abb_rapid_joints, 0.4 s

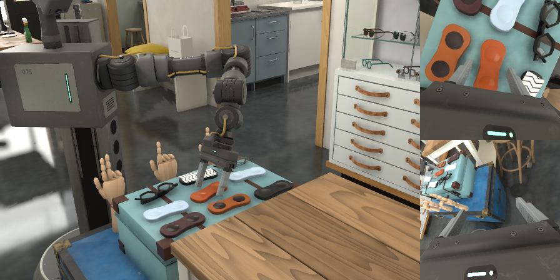R joints 72 40 -57 124 -63 -7 -66, 497 -69 311, 25 74 -62, 83 -49 -25, 110. L joints 75 104 -84 110 -56 13 -116, 349 586 195, 38 -26 -89, -57 -82 -1, 76. Torso joints 584. Camera 1413 793 789, -91 -17 -38, -17 99 -5
T_ROB_R: MoveAbsJ [72.1,40.5,-57.5,124.1,-63.1,-6.6,-66.2], vmax, fine, tool0;
T_ROB_R: g_MoveTo 110.0;
T_ROB_L: MoveAbsJ [74.5,104.5,-83.9,110.2,-56.0,12.9,-116.0], vmax, fine, tool0;
T_ROB_L: g_MoveTo 76.0;
Set_torso [584.3];

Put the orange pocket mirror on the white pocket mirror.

T_ROB_L: MoveAbsJ [74.3,104.3,-84.5,110.2,-55.3,12.6,-115.9], vmax, fine, tool0;
T_ROB_L: g_MoveTo 36.0;
